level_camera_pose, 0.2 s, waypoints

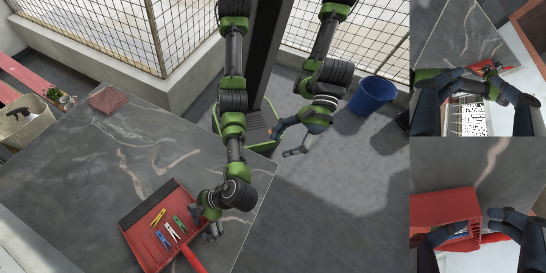R -22 744 110, -24 85 -46, 71 -17 -68, 30, tips 0 -24 129, 12 23 131, -12 23 130. L 223 548 318, -60 75 -27, 22 -17 -96, 49, tips 0 34 146, 12 -33 147, -12 -33 146. Camera 767, -1 84 54, 100 1 0
R494686277476585454571483432030t500500500i500500500m500500500 L556637329440575473522483404049t500500500i500500500m500500500

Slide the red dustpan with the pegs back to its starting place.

R494684278476585454571483432030 L556637330440575473522483404050
